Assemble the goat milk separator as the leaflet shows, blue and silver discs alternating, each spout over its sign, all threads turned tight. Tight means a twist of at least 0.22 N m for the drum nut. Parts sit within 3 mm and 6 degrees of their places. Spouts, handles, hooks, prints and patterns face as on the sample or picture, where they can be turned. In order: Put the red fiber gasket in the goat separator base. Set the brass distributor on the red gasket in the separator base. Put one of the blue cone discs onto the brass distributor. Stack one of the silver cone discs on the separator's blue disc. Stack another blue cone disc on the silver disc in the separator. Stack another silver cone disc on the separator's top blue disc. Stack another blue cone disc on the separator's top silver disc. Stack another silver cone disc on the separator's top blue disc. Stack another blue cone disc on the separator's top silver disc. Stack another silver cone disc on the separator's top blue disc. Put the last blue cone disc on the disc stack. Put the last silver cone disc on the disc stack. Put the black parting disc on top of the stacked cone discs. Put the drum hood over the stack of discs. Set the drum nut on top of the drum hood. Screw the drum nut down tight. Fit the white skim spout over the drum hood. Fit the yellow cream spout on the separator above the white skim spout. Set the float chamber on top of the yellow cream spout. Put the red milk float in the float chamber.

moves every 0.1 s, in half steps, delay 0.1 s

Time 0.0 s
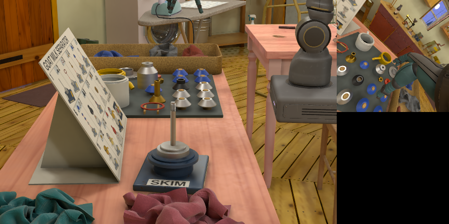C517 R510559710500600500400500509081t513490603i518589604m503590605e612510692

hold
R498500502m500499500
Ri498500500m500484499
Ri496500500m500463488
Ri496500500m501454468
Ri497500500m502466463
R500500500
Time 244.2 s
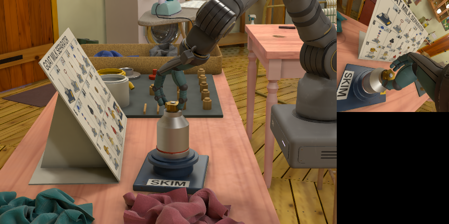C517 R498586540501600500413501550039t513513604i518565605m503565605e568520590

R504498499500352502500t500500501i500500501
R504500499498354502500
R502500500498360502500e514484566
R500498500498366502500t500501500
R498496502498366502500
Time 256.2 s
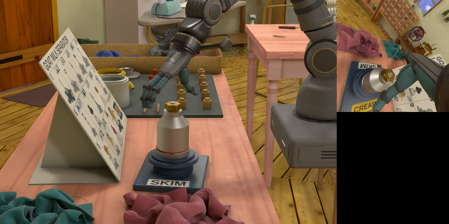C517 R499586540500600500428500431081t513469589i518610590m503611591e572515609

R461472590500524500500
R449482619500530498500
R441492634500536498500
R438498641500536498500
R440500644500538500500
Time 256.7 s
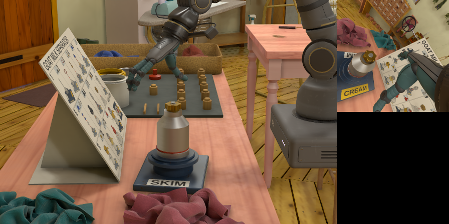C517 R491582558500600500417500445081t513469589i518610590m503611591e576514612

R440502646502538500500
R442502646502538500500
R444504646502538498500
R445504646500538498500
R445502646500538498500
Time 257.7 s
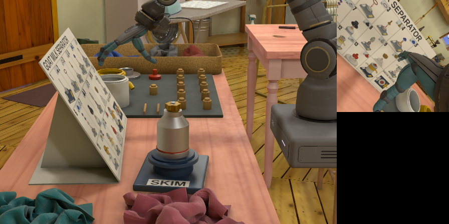C517 R468583618502600500400502495081t513469589i518610590m503611591e569518624

R455502650500536500500
R457504650500538500500
R459506650500538500500
R459514648502538500500
R462530644502536500500
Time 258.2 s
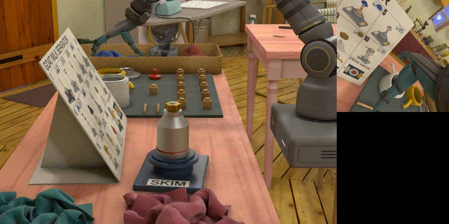C517 R459584647503600499402503521081t513469589i518610590m503611591e560526631

R465550635502534500500
R470566609500528500500
R481574574500518500500
R489562541500510500500
R496540518
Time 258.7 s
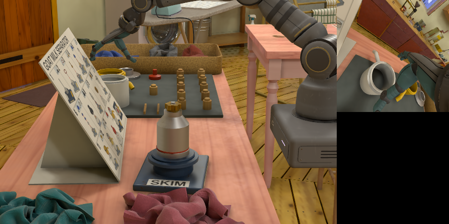C517 R454596667503600498407503537081t513469589i518610590m503611591e552538637

R499518506502502500500
hold
hold
hold
hold
hold
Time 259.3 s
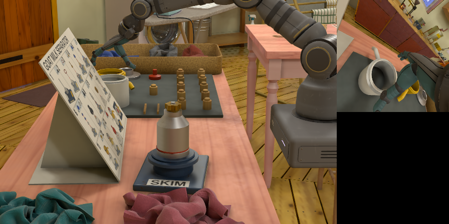C517 R454598668503600499408503538081t513469589i518610590m503611591e551538637

R498498500
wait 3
R500514498
R498528498
R498542498
R500548500
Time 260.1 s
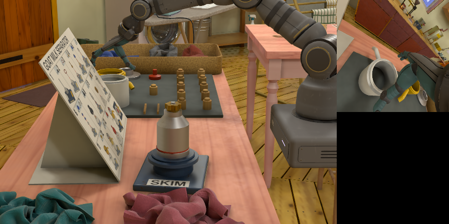C517 R453599668503600499407503538081t513469589i518610590m503611591e551539637

R500550500
R500544500
R500530500
hold
hold
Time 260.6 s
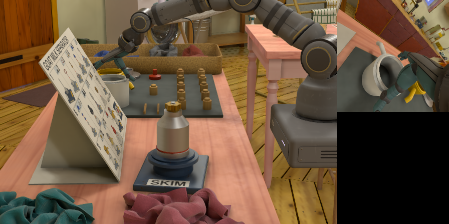C517 R453609668503600499408503538081t513469589i518610590m503611591e549541637

Rt500502503i500498502m500497502
Rt500504505i500495504m500495504
Rt500504504m500495504
Rt500503503i500496504m500495504
Ri500496504m500495504
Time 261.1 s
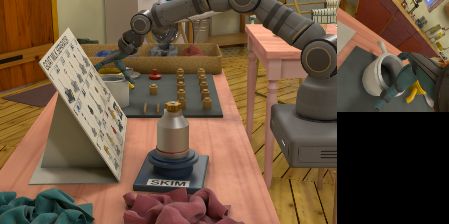C517 R453609668503600499408503538081t513473593i518606593m504606595e549541637

Rt500502501i500500499m500495503
Rt500502501m500495503
Rt500503502i500502498m500495503
Rt500503502m500501500
Rt500503502i500502499
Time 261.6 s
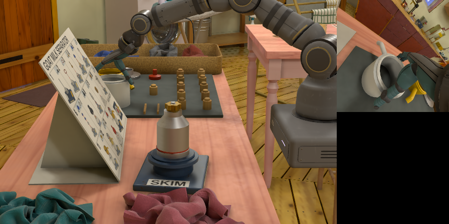C517 R453609668503600499407503538081t513476596i518606593m504600599e549541637

Rt500503502
Rt500503502
hold
Ri500498501m500498501
Rt500503501i500496502m500497501
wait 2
Rt500504501i500499501m500498500
Rt500505502i500498501m500497501
Rt500506503i500497502
Rt500506503m500496502
Rt500507503i500497502m500495502
Rt500508503i500496502m500494502
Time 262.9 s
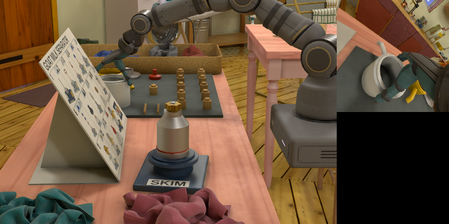C517 R453609668503600499407503538081t513483599i518600596m503600599e549541637

Rt500509503i500496502m500493502
Rt500510503i499495502
R500498500t500511504i499494503m500492502
R500484500t500512504
R500466500t500513504i500493503m500491502
R500430500t500514505m501491503
R500396500t500515505i500492504m501490503
R501366494t500517505i499492504
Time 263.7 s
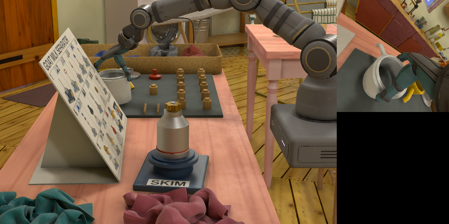C517 R453601668503600499407503538081t513484600i518599597m503599600e551539637

R503356488500498500500
R507352473500494500500t500520505i499491503m501489502e516474488
R514356455500490500500t500520505i499490504m501489503
R520368434500486500500t500521505i499489504m501488503
R527382415500482500500t500522505
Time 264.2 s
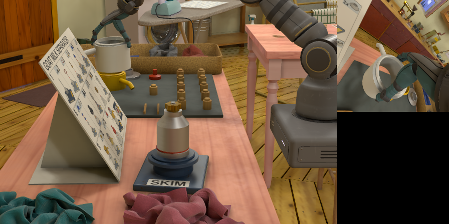C517 R454576663503600499406503535081t513484600i518599597m503599600e553535635

R531406393500478500500t500523505i499488504m501487502
R535426377500474500500t501524505i499487504
R539450368498472500500t501525506m501486503
R541468362498470500500t501527506i498486505
R542484358498470500500
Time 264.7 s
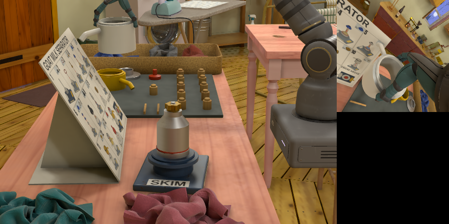C517 R461560641503600499402503520081t513484600i518599597m503598600e561524627

R544494356500470500500t500529505i498485505m501485503
R546500357500470500500
R548504359500470500500
R550504359498470500500
R552504361498470500500
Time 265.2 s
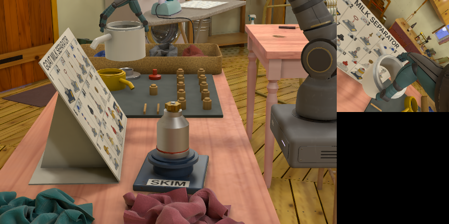C517 R469560613503600500400503499081t513485600i518599597m503599600e572516619

R554504360498470500500
R556504362500470500500
R556502362500470500500
R557502362500470500500
R559502362498470500500
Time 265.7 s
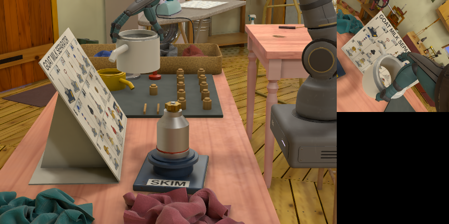C517 R481561583502600501403502477081t513485600i518599597m503599600e581512611

R559502364498470500500
R561504365498470500500
R561504365500470500500
R561504367500470500500
R558506370500470500500
